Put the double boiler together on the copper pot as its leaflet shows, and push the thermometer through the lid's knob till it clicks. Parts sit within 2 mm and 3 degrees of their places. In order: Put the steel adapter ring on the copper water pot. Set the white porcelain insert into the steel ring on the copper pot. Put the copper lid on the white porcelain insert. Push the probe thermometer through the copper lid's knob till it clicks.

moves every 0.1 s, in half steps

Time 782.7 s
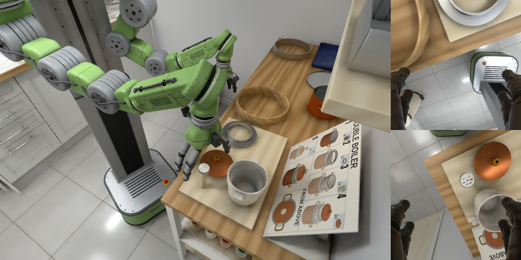C547 R504625341500600500580500560126t518426647i518574647m482574647r482426647e439590375 L527656457500600500420500440126t518574647i518426647m482426647r482574647e456621470

R494498501 L498498500
R486500498500502500500 L501500492500504500500
R471502494500506500500 L507504481500512500500
R459504490500508500500 L510508473500518500500
R449504488500510500500 L511510469500522500500
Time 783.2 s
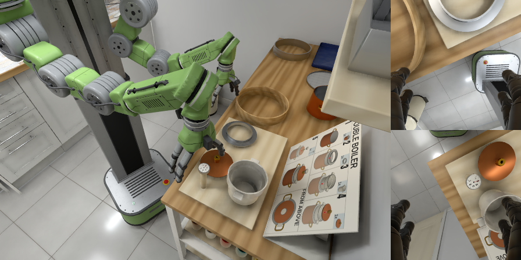C547 R498626340500600500582500557126t518426647i518574647m482574647r482426647e436591375 L530658453499600500415499447126t518574647i518426647m482426647r482574647e459621469

R430506482500516500500 L516512462500528498500
R408510476500522500500 L519514454498534498500
R397514473500526500500 L521514453498538498500
R395514470502530502500 L519514454500540500500
R395514468502532502500 L521512455500540500500
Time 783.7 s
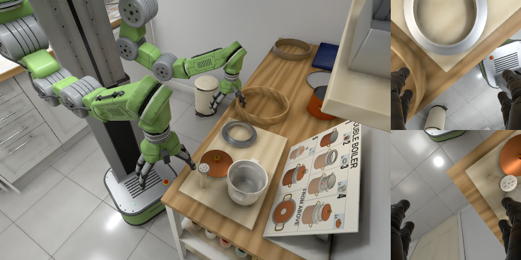C547 R475629333501600500593499538126t518426647i518574647m482574647r482426647e418595376 L535662441499600501403499477126t518574647i518426647m482426647r482574647e466623465

R397514469502532502500 L521512455498538498500
R397514471502530502500 L521514457498538498500
R397514471500530502500 L519514454498540498500
R399514471500528502500 L521514453498540500500
R403514472502526502500 L521516451498538500500
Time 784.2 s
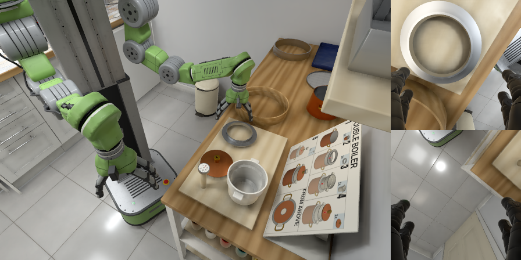C547 R449633326501600500599499512126t518426647i518574647m482574647r482426647e401599378 L541666429499600501401499512126t518574647i518426647m482426647r482574647e473624460

R411512473502522502500 L523516451498536498500e528494476
R423512476500518502500 L521516453498532498500
R436508481 L518512460498520498500
R447506486 L515508470
R469502491 L506504485
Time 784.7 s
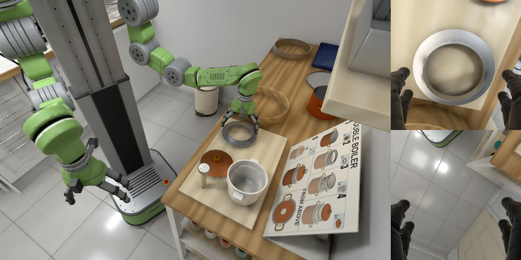C547 R432636320500600500600500502126t518426647i518574647m482574647r482426647e391601379 L546670418500600500405499531126t518574647i518426647m482426647r482574647e480623454

L501500496
hold
hold
R498500502 L498498502500500500500
hold
L500508502
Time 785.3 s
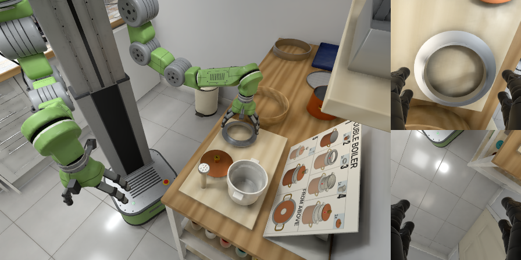C547 R432636320500600500600500502126t518426647i518574647m482574647r482426647e390601379 L546670418500600500405500531126t518574647i518426647m482426647r482574647e480623453

L500526502
R498498502 L500536502
L500534502
L498524502
hold
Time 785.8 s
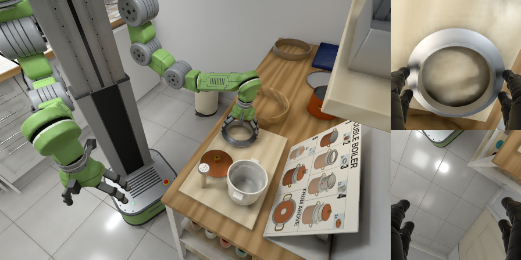C547 R432636320500600500600500502126t518426647i518574647m482574647r482426647e390601379 L547678418499600500405499531126t518574647i518426647m482426647r482574647e480627454

Re498486502 L498500502e500504500
hold
hold
hold
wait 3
L496496501
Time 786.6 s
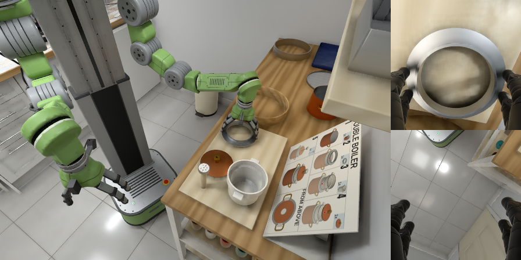C547 R432636320500600500600500502126t518426647i518574647m482574647r482426647e390599380 L547678418500600500405500531126t518574647i518426647m482426647r482574647e479627454

hold
L498498502
hold
R494500501500502500500 Lt500497500i500503500m500503500r500497500
R469502493500506500500 L498502500t500492500i500509500m500509500r500491500
R440506483500510500500 L498504498t500488500i500512500m500512500r500488500
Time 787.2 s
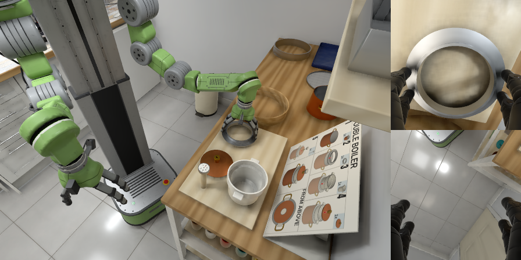C547 R430636320500600500600500500126t518426647i518574647m482574647r482426647e389599380 L547678418500600500405500531125t518571647i518430647m482430647r482570647e479627454

R413508475500516500500 Lt500489500i500511500m500511500r500489500
R399510473500522500500 Lt500492500i500511500m500511500r500489500
R395508470500524500500 L498498502t500498502i500510502m500510502r500490502
R395508470500526500500 Lt500484504i500532503m500532503r500469503
R395506470500526502500 Lt500468502i500552497m500552497r500448497
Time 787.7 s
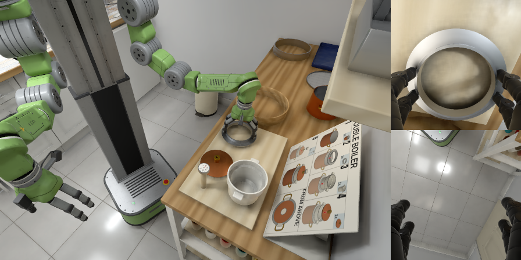C547 R405638312501600500598499482126t518426647i518574647m482574647r482426647e379602380 L547678418500600500405500531110t518564648i518438647m482438647r482563647e480627454

R393506470500528502500 Lt500463501i500556494m500557494r500441494
R395504470500526502500 Lt500463500m500555494r500441493
R397504471500524502500
R405504474500522502500 L500490502
R411502475500520502500 L500476502
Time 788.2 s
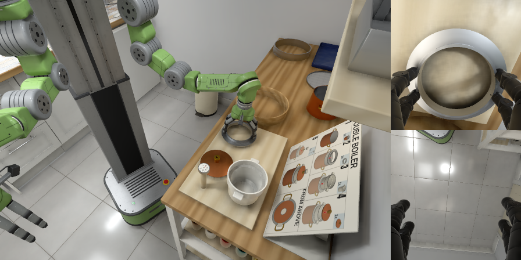C547 R379640304500600500592500460126t518426647i518574647m482574647r482426647e371603377 L547678418500600500405500531107t519562648i518439647m482439647r482562647e480627454

R422500480500514502500 L500460500
R434500484500510500500 L498450502
R447500486 L498444502
R459500490 L498446502
R478498497 L500454502
